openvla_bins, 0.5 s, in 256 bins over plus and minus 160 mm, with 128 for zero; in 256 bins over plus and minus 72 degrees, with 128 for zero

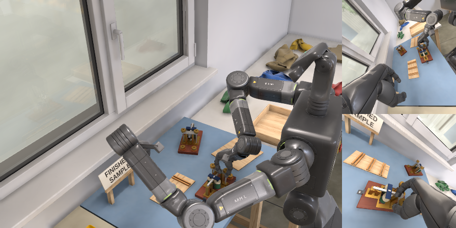R 221 245 1568, 1 85 52, -59 -41 69, 21, tips 16 30 124, 23 62 124, 13 69 127, -10 40 66, -21 39 59. L -89 180 1247, 4 83 55, -25 54 -80, 17, tips 15 -24 124, 15 -69 126, 7 -43 74, -10 -40 66, -21 -40 59. Base. Camera 1167, -4 -84 -54

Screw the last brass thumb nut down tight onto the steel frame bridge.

130 127 128 129 143 138 82 128 126 128 128 130 128 127 133 129 128 128 128 128 128 128 130 126 129 128 128 128 45 128 128 128 128 128 128 128 128 128 128 128 128 128 128 128 128 127 128
